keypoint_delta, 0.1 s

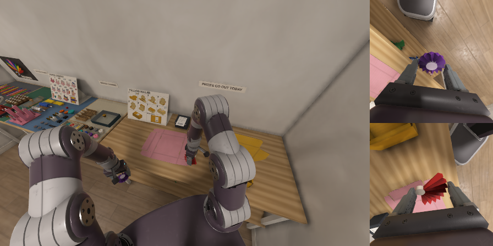R 48 713 398, 0 100 0, -45 0 -89, 79. L -359 714 285, 0 100 1, -94 0 -34, 65. Base. Camera 866, 0 71 71, 100 0 0

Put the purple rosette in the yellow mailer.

R500500500498500496502500504 L500500500504500501496500498 B494498488
